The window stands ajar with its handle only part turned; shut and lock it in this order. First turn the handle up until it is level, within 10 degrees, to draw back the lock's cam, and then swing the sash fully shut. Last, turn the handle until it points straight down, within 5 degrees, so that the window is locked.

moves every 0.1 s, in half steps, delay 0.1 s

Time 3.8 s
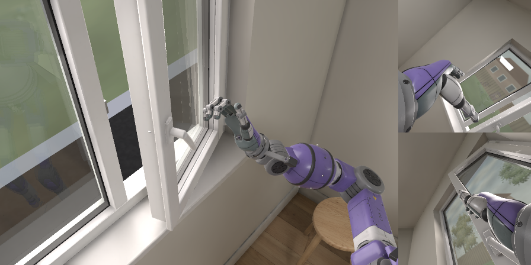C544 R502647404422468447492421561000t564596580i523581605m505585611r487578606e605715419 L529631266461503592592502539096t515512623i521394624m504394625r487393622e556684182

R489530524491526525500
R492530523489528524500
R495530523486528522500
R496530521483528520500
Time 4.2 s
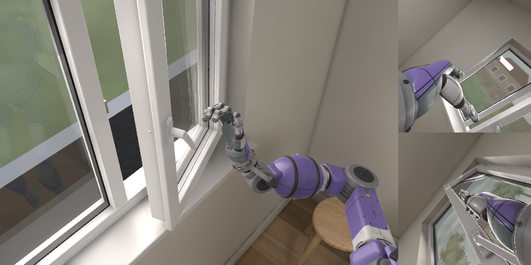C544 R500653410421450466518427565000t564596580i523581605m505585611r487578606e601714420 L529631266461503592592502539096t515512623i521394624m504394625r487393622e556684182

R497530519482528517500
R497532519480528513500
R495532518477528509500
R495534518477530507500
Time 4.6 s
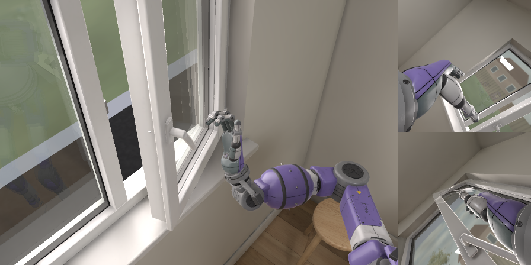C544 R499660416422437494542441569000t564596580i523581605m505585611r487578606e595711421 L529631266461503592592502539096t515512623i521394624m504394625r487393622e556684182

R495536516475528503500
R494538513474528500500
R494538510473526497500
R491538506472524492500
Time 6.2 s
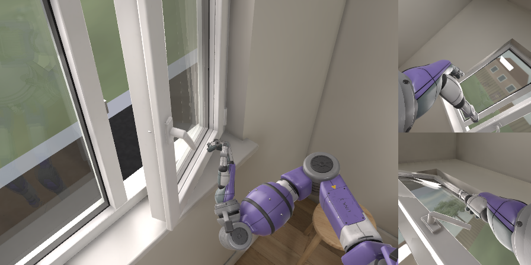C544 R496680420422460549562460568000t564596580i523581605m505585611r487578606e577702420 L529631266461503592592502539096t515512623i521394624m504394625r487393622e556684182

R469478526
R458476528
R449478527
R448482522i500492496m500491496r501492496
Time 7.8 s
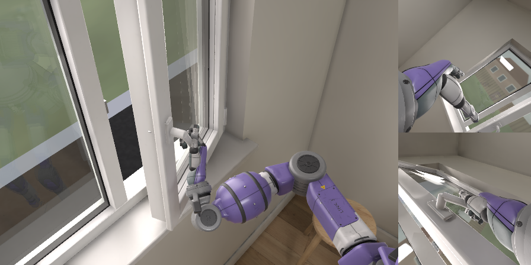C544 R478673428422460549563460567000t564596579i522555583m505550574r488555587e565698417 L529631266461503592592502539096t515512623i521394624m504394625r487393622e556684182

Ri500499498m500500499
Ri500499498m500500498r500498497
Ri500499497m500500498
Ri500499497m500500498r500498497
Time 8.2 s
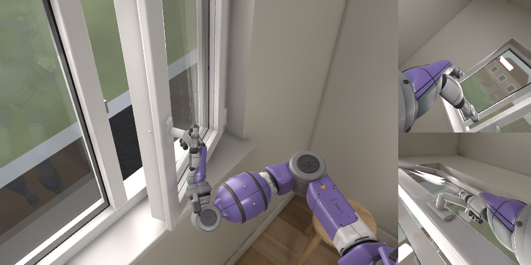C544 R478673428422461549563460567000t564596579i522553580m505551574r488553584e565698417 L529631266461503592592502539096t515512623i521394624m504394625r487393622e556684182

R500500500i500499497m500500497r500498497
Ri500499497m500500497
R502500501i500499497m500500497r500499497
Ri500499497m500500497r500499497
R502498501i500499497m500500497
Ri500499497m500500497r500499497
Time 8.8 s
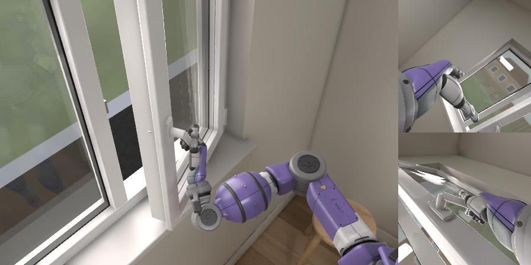C544 R478673428422461549563460567000t564596579i522550575m505550568r488551578e566698417 L529631266461503592592502539096t515512623i521394624m504394625r487393622e556684182

Ri500499497m500500497
R502500501i500499497m500500497r500499497
Ri500499497m500500497r500499497
Ri500499497m500500497
Ri500499497r500499497
R500500500i500500497m500500497
R501498503i500500497r500499497
R506490513503500499500i501500497
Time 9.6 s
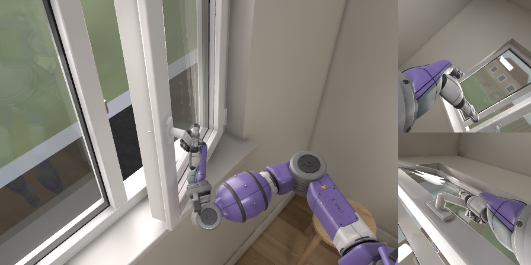C544 R478672429422461549563460567000t564596579i522547571m505548564r488550573e566698417 L529631266461503592592502539096t515512623i521394624m504394625r487393622e556684182

R512482526506500499500i501500497m500501497r500500497
R516472539512500496500i500500497m500501497r500500498
R519462548520500491500i500500497m500502497r500500498
R520456551526500488500i500501497m500503497r500500498
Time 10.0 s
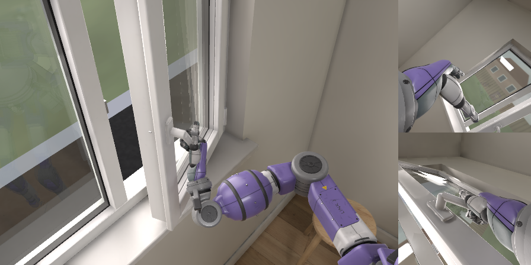C544 R478670431422459547562454563000t565596579i522542567m505543560r488549569e570700418 L528631265461503592592501539096t515512623i521394624m504394625r487393622e556684182

R520454543531498484500i501502496m500503497r500500498
R518456535532496483500i501502496m500504497r500500498
R517454530532494480500i501502496m501504496r500500498
R514454526530494479500i500502496r500500498
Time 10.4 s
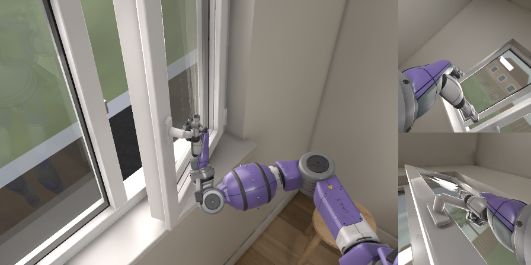C544 R480665435420454539560437549000t566595579i522539564m504541557r488549567e576702420 L528631266461503592592502539096t515512623i521394624m504394625r487393622e556684182

R514452523531494477500i500502496m501504496r500500498
R513452520531494477500i500502496r500500498
R513450518531494477500i501503496r500500498
R511450512531496477500r500500498
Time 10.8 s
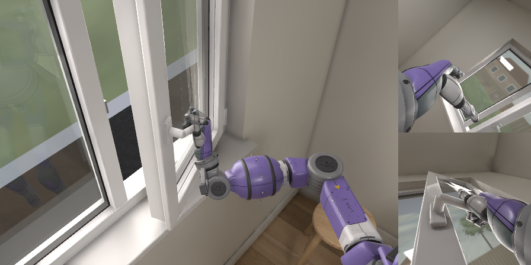C544 R480661436415454527553421531000t566595579i522537562m505540554r488549565e581704421 L528631266461503592592502539096t515512623i521394624m504394625r487393622e556684182

R510450511529498476500m500505499r500500498
R509452508526498478500r500500498
R508454505520498480500r500500498
R510460504514498483500
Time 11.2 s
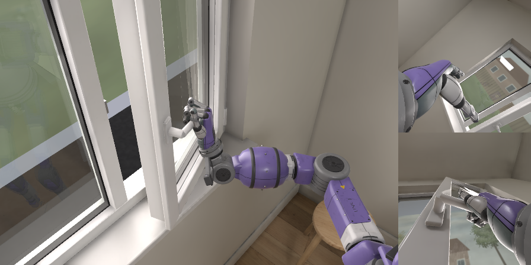C544 R480656436411458517544411510000t566595579i522537561m505539554r488548564e584705421 L528631266461503592592502539096t515512623i521394624m504394625r487393622e556684182

R510464504507498485500r500500498
R510472504502498489500
R511482502r500500498
R512494500
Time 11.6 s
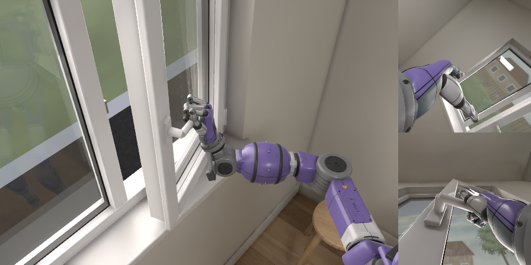C544 R480656436410459514543410506000t566595579i522537561m505539553r488547564e585705421 L528631266461503592592502539096t515512623i521394624m504394625r487393622e556684182

R512504500r500500497
R509504501
R505502503
R502498504
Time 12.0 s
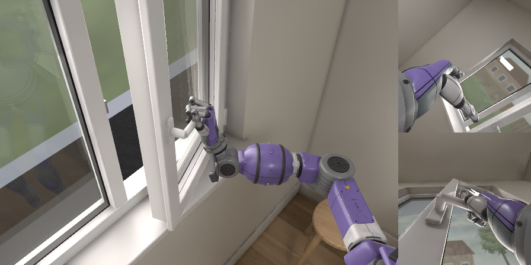C544 R481657436409461514541409507000t565596579i523540559m505542553r488546563e587706421 L529631266461503592592502539096t515512623i521394624m504394625r487393622e556684182

Ri500501499
Rr500500497
R505494503497500501500
R508490503494500501500
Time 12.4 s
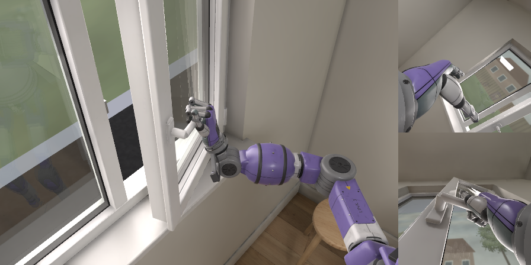C544 R481657436409462514539408508000t565596579i523540559m505542553r488546562e587706421 L529631266461503592592502539096t515512623i521394624m504394625r487393622e556684182

R507476504497500501500
R506464506501500498500r500501497
R504460505505500496500i500502499
R507460504505498496500r500501497
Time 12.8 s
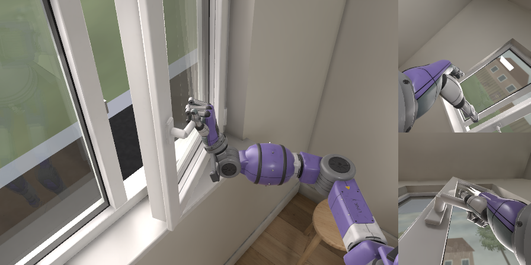C544 R480656436409461515540409508000t566595579i523538558m505541552r488544561e587706421 L528631266461503592592502539096t515512623i521394624m504394625r487393622e556684182

R511462502506498494500
R511464502504498493500
R506454502503498492500r500501497
R506456502501498491500
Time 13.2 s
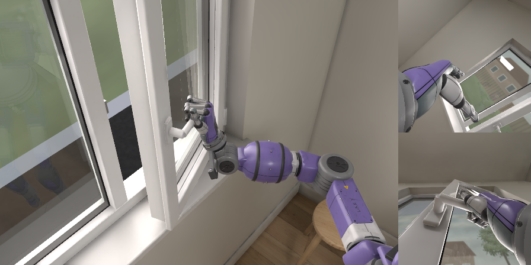C544 R480655436409460513541409504000t566595579i522538557m505541552r488543560e586705421 L528631266461503592592502539096t515512623i521394624m504394625r487393622e556684182

R507468500
R510480499r500501497
R511492498
R511502498
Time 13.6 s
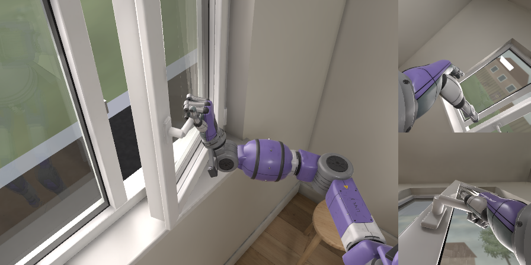C544 R480654436409460512540409503000t565595579i522537558m505541552r488543558e586705421 L528631266461503592592502539096t515512623i521394624m504394625r487393622e556684182

R508502498498500492500r500501498
R504500500
hold
Rr500501498
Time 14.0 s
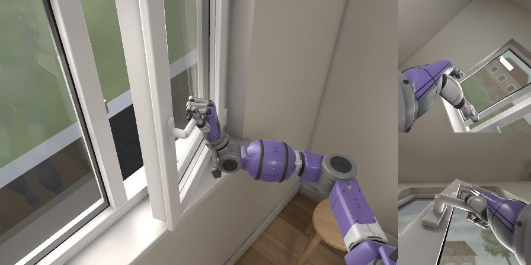C544 R481655436408463512538408503000t564596579i522539558m505542553r488543557e588706421 L529631266461503592592502539096t515512623i521394624m504394625r487393622e556685182

R499498502
R488498507502504494500
R471498515505510489500
R446500529502518485500r499501498
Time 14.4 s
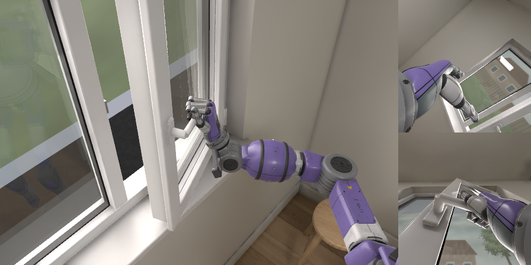C544 R480655436407465513536407501000t564596579i522539558m505542553r488543556e586705421 L529631266461503592592502539096t515512623i521394624m504394625r487393622e556684182

R426500541498524485500
R418502550495528482500
R423502553494528480500r500501498e437472491
R439502547495524482500e450474489
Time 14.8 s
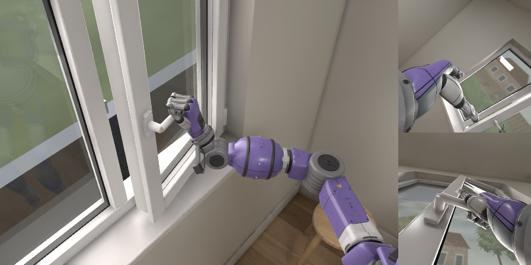C544 R465657445408474530526404497000t564596579i522540558m505542553r487543555e573700419 L529631266461503592592502539096t515512623i521394624m504394625r487393622e556684182

R456500539496520488500e460478489
R473498528496514491500r500501498e475484491
R484498518496508491500
R490498512497506493500r500501498
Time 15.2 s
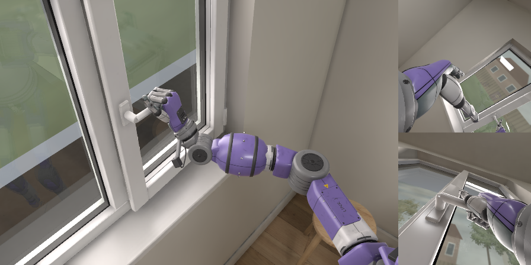C544 R456658452411482541519402497000t564596579i523540558m505542553r488542554e566696417 L529631266461503592592502539096t515512623i521394624m504394625r487393622e556684182

R495496508r500501498
R496496507
R496496507498502496500r500501498
R496498507
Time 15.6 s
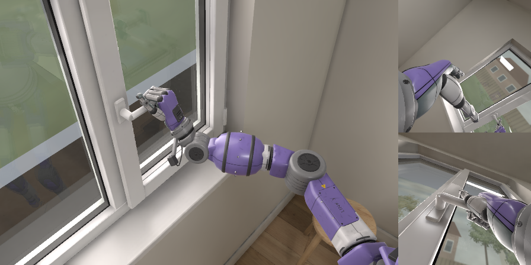C544 R454658453412483543518402497000t564596579i523540558m505542553r488542553e564696416 L529631266461503592592502539096t515512623i521394624m504394625r487393622e556684182

R496496507499504497500r500501498
R496496507
R496496507
R496498507r500501498
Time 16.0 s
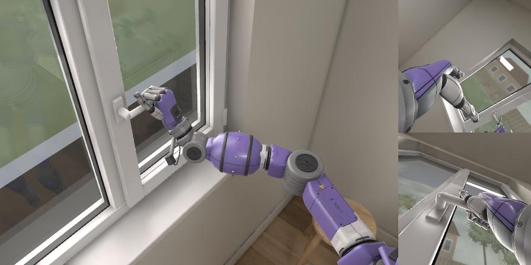C544 R454658454412483545517402496000t565596579i523540558m505542553r488542552e562696415 L529631266461503592592502539096t515512623i521394624m504394625r487393622e556684182

R496498507498502496500
hold
Rr500501498
hold
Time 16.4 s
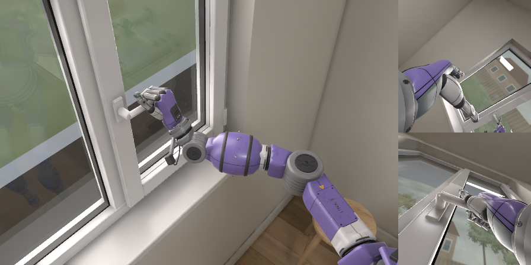C544 R454658454413483546517402496000t565596579i523540558m505542553r488542551e562696415 L529631266461503592592502539096t515512623i521394624m504394625r487393622e556684182

R495504508497498498500
R492514509496496500500
R489526510488498507500r500501498
R486542510481498511500
R484554506474498519500
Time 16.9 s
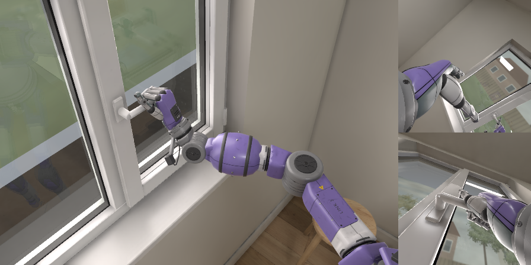C544 R454658454413482545520402500000t565596579i522540558m505542553r488542552e561696415 L530631265461502592592502539096t515512623i521394624m504394625r487393622e556684182

R481560504471500527500
R477560499469500530500
R474558496471500531500
R472554492472500532500i500501499
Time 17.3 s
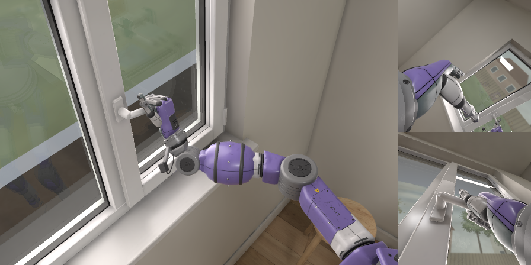C544 R453664454415479549534408520000t564596579i523541558m505543553r488542552e555698413 L530631265461502592592502539096t515512623i521394624m504394625r487393622e556685182

R469554485472500532500e439514468
R467552481472502532500e435514464
R465548477472502532500i500501498e433514460
R463546472472502532500e433518457
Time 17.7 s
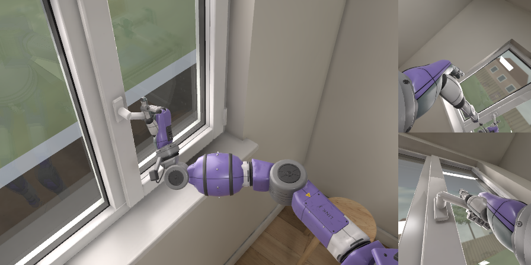C544 R451669451420474554552425541000t564597578i523541558m505543553r488542551e548699408 L530631266461503592592502539096t515512623i521394624m504394625r487393622e556684182

R461540468472502532500
R457538463472504532500i500501498e430532446
R456534458474504533500e429538440
R454530454473504530500e428534435
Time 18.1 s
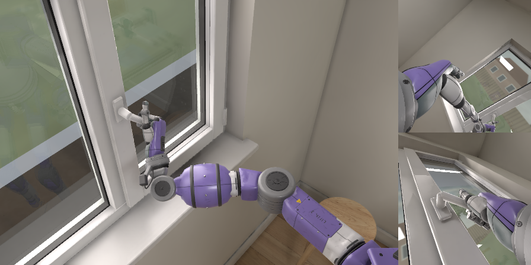C544 R449672449425472559563444553000t564597578i523542558m505543553r488542551e540703402 L530631266461503592592502539096t515512623i521394624m504394625r487393622e556684182

R452524453473504530500e429528426
R450520449472504532500
R447516445472506529500
R449510446474506526500r500501498e428508409
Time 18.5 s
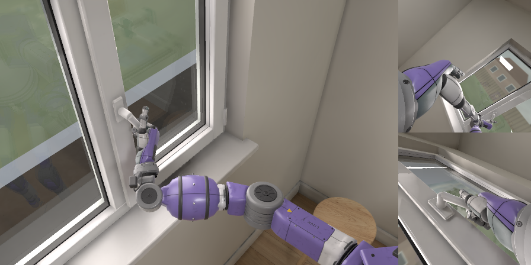C544 R445674445431470566572472563000t563597578i523542558m505543553r488542551e531706393 L531631267461503592592502539096t515512623i521394624m504394625r487393622e556684182

R454506449480504520500i500501498e438506415
R456504453486504515500e448494422
R460502458491506511500i500501498e455482426
R462500459491506506500e459484431
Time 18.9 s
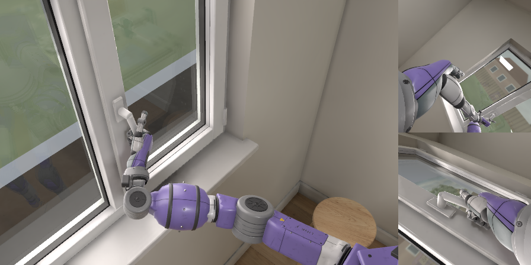C544 R443675443434470568574486566000t563597578i523542559m505543553r488542551e526708386 L531631267461503592592502539096t515512623i521394624m504394625r487393622e555684182

R465500461493506503500e463484439
R466500464496506502500e467480441
R466498464496508502500e467476441
R466498464496506502500e467476444
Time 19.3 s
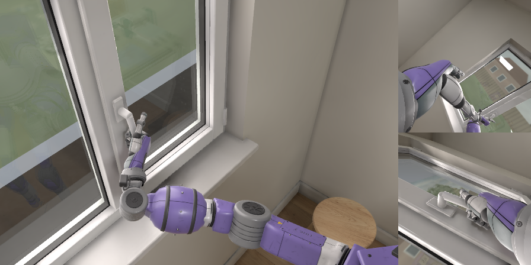C544 R443675442434470569574491566000t563597578i523543559m505543553r488542551e524708384 L531631267461503592592502539096t515512623i521394624m504394625r487393622e556684182

R466498464496506502500e471478446
R472498470e475478451
R475498477e478484460
R482498484e484486469
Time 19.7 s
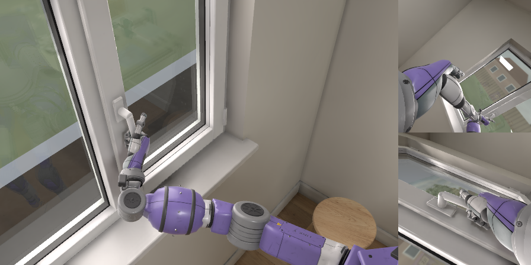C544 R443675442435470570574493566000t563597578i523543559m505543553r488542551e524708384 L531631267461503592592502539096t515512623i521394624m504394625r487393622e555684182

R486500489i500501498e487488475
Re486488474
R486500489
hold
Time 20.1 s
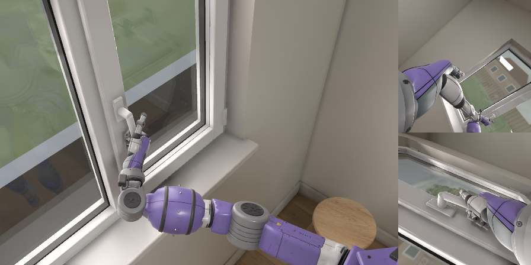C544 R443675442436470571575493566000t563597578i523542558m505543553r488542551e524707384 L530631266461503592592502539096t515512623i521394624m504394625r487393622e556684182

hold
R486500489505504492500
R487502487511502486500
R481500481508502491500r500501498
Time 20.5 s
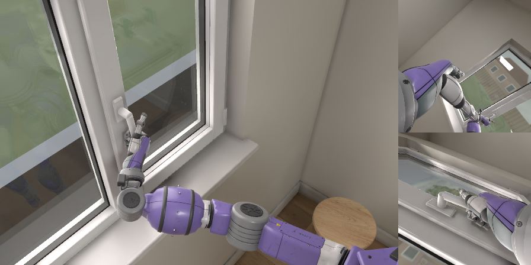C544 R443675442436470571576490565000t563597578i523543558m505543553r488542550e525708385 L530631266461503592592502539096t515512623i521394624m504394625r487393622e556684182

R476500475501504498500
R472500470497502501500
R469500466494502501500r499502498
R468498465494502501500
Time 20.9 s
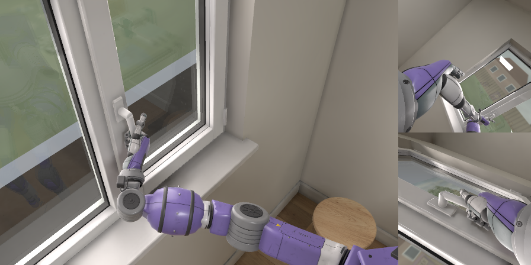C544 R443675442436470571576491565000t563597578i523543559m505543553r488542550e523707382 L530631267461503592592502539096t515512623i521394624m504394625r487393622e556684182

R468498465494502501500
R468498465494504501500
R469498466494504501500
R472498473
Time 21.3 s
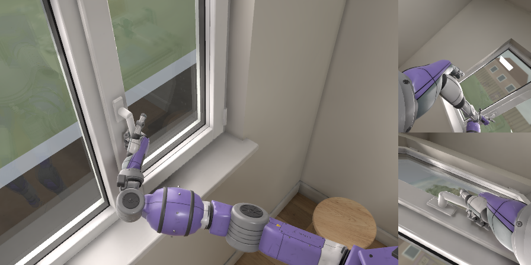C544 R442675442436470571575495566000t563597578i523543559m505543553r487542550e523707381 L531631267461503592592502539096t515512623i521394624m504394625r487393622e556684182

R480498480
R483498486
R488500492
R488500492
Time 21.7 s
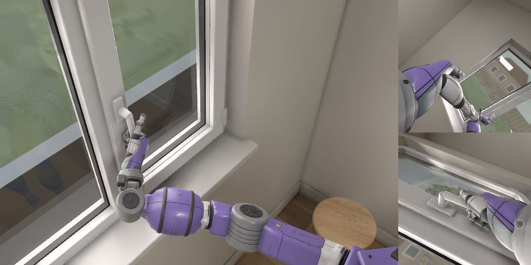C544 R442675442436470571575495566000t563597578i523543558m505543553r487542549e523707383 L530631266461503592592502539096t515512623i521394624m504394625r487393622e556684182

hold
hold
hold
R494506491504502493500i500499499m500500501r500499502
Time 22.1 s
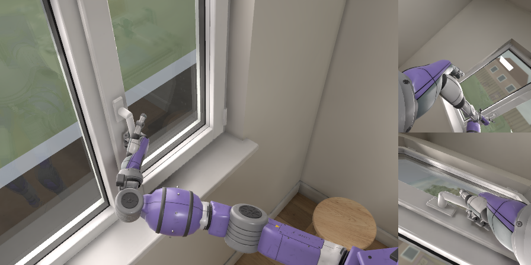C544 R442675442437471572576496565000t564597578i523543558m505543553r487542549e523707382 L530631266461503592592502539096t515512623i521394624m504394625r487393622e556684182

R497504493509502489500i499502519m500500523r501499523
R498504492506504490500i500521540m500518547r500517546
R499504487i501538542m499539552r499537550
R499504487i502537526m500538534
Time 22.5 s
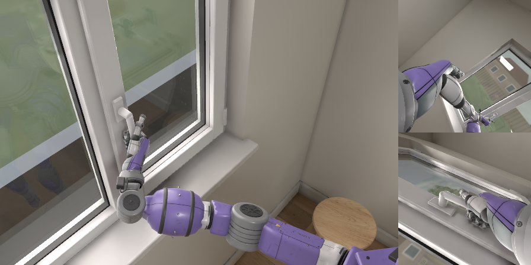C544 R443675440436471571576490564000t563596579i522550589m505547587r489544582e524709384 L529631266461503592592502539096t515512623i521394624m504394625r487393622e556684182

R504506498i501518507m500529515r499529515e509498508
R512510496i500507501m500516505r499516505
R522512488m499516503r499514504
R534516469m500507501r499505501
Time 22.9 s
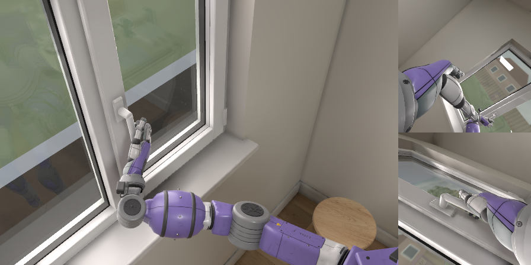C544 R445677438436471572576489564000t564596579i523579604m505585611r487581606e527711388 L529631266461503592592502539096t515512623i521394624m504394625r487393622e556684182

R545518453m500498500r500497499e538544536
R555524440m500494499r500493499e538558529
R561530430m500495499e538568519
R565530425e533568507
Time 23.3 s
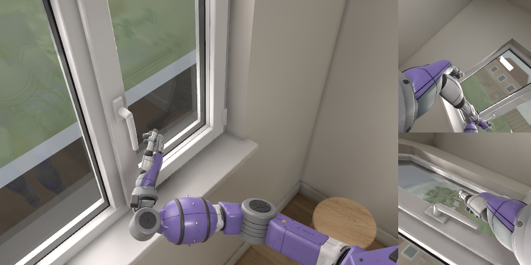C544 R455681428436471571576489564000t564596579i523581605m505585611r486580606e535721395 L529631266461503592592502539096t515512623i521394624m504394625r487393622e556684182

R562528428502500501500e528568497
R552522441e520556491
R538520455e512544489
R523512472e506530490
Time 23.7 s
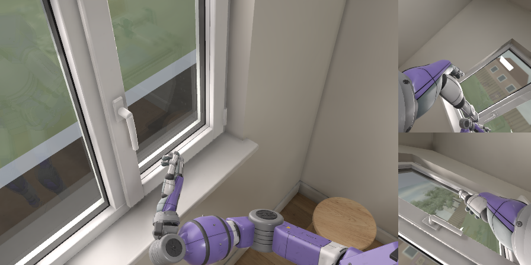C544 R467686415435471571576489564000t564596579i523581605m505584611r486578606e540733394 L529631266461503592592502539096t515512623i521394624m504394625r487393622e556684182

R512508484e501520491
R507502493
R502500497
hold
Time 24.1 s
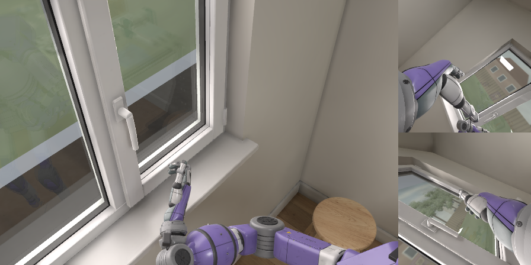C544 R470687412436471571576489564000t564596579i523581605m505584611r486578606e540736393 L529631266461503592592502539096t515512623i521394624m504394625r487393622e556684182

hold
hold
hold
hold
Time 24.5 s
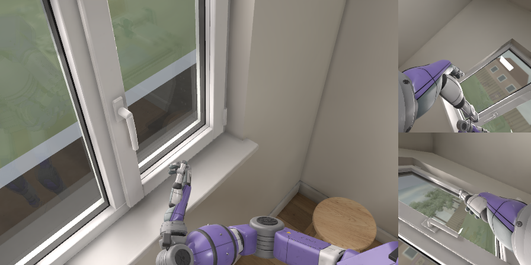C544 R470687412436471571576489564000t564596579i523581605m505584611r486578606e540736393 L529631266461503592592502539096t515512623i521394624m504394625r487393622e556684182

hold
hold
hold
hold
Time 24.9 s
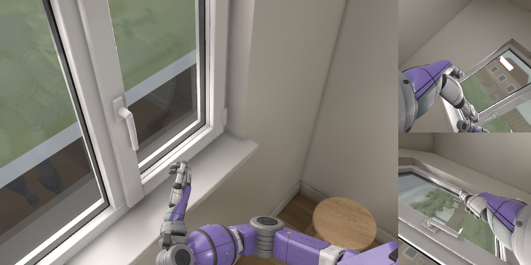C544 R470687412436471571576489564000t564596579i523581605m505584611r486578606e540736393 L529631266461503592592502539096t515512623i521394624m504394625r487393622e556684182

done
